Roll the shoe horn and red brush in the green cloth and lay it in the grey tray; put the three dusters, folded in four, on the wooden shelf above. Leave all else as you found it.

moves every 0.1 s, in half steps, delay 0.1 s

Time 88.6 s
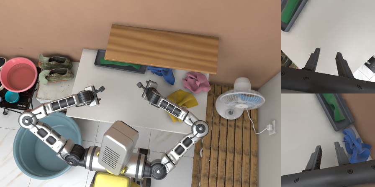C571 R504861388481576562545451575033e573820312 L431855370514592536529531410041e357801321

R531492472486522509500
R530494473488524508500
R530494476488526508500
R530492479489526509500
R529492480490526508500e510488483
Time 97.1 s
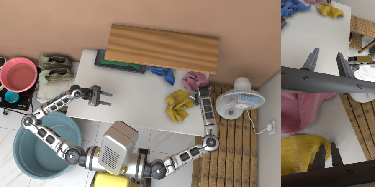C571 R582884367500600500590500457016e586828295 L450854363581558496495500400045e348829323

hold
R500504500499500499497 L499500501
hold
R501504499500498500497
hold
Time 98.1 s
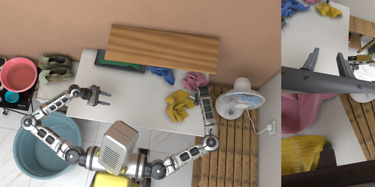C571 R582884367500600500590501457000e586828295 L449854363582558495493500400045e348829322

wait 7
R499502499
R499498499
R499490499501498499500
R499484499
R499480499503498500500
R499480499503498500500
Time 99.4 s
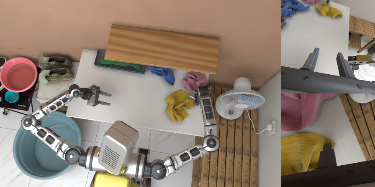C571 R582881367500600501591500458000e586827294 L449854363582558495493500400045e348829322

R497480500
R496482499503500500500
R499486499
R501492499
R500496500
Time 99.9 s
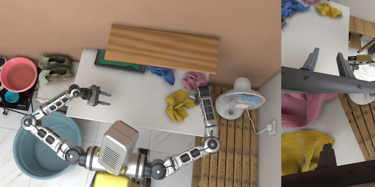C571 R581877366500600503591501458000e587826293 L449854363582558495493500400045e348829322

hold
hold
hold
R500500500500496500510
R500500500500492500515
R497502500499484499500
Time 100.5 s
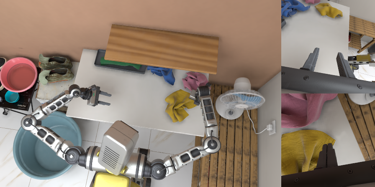C571 R581877366500600503592501460015e587826293 L449854363582558495493500400045e348829322

R497502500499478499512
R497500500497472500500
R497502497497470500510
R497504497497468500500
R497504497497468500505
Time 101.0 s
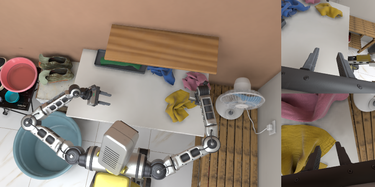C571 R580877366500600502598500479037e586826294 L449854363582558495493500400045e348829322

R496504499499468499500
R496504499500468500500
R499506499500468500500
R499508499500468500500
R499518499500468500500
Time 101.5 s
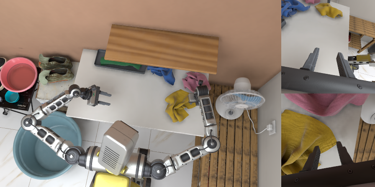C571 R580878366500600500600500509042e586827294 L449854363582558495493500400045e348829322

R499526499500470500503
R499524499500480500500
R499518499500492500500e500498500
R500512500
R500506500
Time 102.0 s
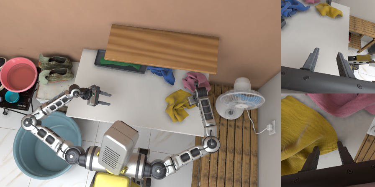C571 R579884365500600500595500530045e587828294 L449854363582558495493500400045e348829322

R500504500500500500497
R500504500500500500496
R500504500500500500509
R500504500500502500497
hold
